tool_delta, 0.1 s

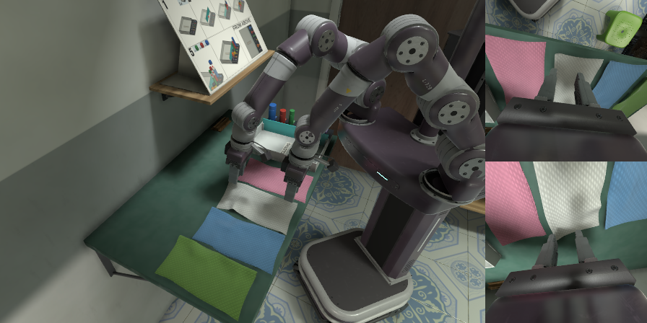R -29 624 686, -15 99 2, -42 -5 -91, 36. L 140 624 605, -10 100 -1, -43 -5 -90, 36. Base. Camera 704, -1 64 77, 100 1 0

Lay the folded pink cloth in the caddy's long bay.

R500500500 L500501500 B458466492
